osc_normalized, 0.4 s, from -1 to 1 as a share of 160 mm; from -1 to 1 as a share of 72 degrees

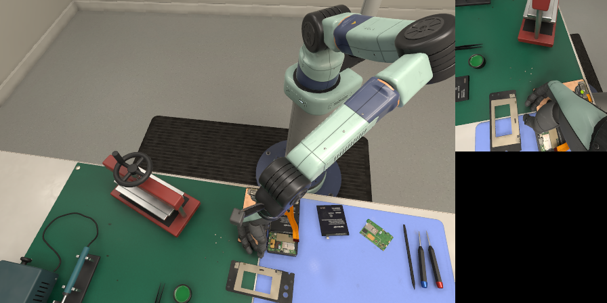R 567 372 23, 25 56 -79, 19 -83 -53, 13, tips 15 32 124, 24 62 126, 6 58 124, -10 40 66, -22 39 60. Camera 671 524 742, -24 -50 -83, -83 55 -9

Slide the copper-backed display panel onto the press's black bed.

[-0.137, -0.144, 0.006, 0.000, 0.000, 0.000, 0.67, 0.000, 0.000, 0.000, 0.000, 0.000, 0.000, 0.001, 0.011, 0.009, 0.000, 0.000, 0.000, 0.000, 0.000, 0.000]
